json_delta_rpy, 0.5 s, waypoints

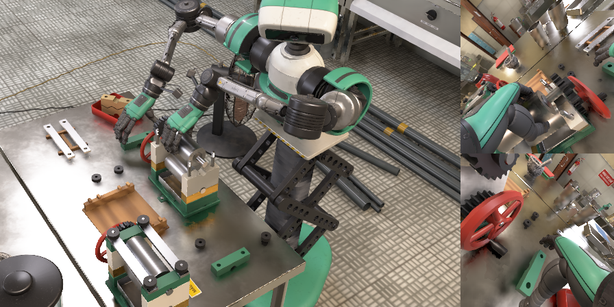R 443 -265 47, 0 0 -100, 99 12 0, 96, tips 15 -21 117, 21 115 118, 4 116 120, -12 117 116, -28 113 96. L 446 -34 159, 0 1 -100, -100 8 0, 40, tips 20 -18 124, 21 -74 125, 4 -72 126, -13 -74 122, -28 -76 109. Base. Camera 1174 1072 1183, -50 -60 -62, -80 60 7

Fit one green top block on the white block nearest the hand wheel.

{"right": {"position": {"x": 0.4, "y": -0.1, "z": -31.0}, "rotation": {"roll": 0.1, "pitch": 0.1, "yaw": -0.5}, "thumb": {"thumb_x": 0.0, "thumb_y": -0.2, "thumb_z": -0.1}, "index": {"index_x": 0.0, "index_y": 0.2, "index_z": 0.1}, "middle": {"middle_x": 0.1, "middle_y": 0.0, "middle_z": 0.0}, "ring": {"ring_x": -0.2, "ring_y": -0.4, "ring_z": 0.3}, "little": {"little_x": 0.1, "little_y": -0.6, "little_z": 0.4}}, "left": {"position": {"x": -0.4, "y": 0.9, "z": -28.4}, "rotation": {"roll": 0.7, "pitch": -0.1, "yaw": -0.5}, "grip": 0.26, "thumb": {"thumb_x": 1.6, "thumb_y": -50.9, "thumb_z": -23.0}, "index": {"index_x": -1.0, "index_y": 31.0, "index_z": -10.4}, "middle": {"middle_x": 0.7, "middle_y": 15.8, "middle_z": -6.1}, "ring": {"ring_x": 0.3, "ring_y": 7.2, "ring_z": -1.5}, "little": {"little_x": 1.0, "little_y": 2.9, "little_z": -0.1}}, "base": {"forward": 0.0, "left": -0.1, "turn_left": 0.0}}
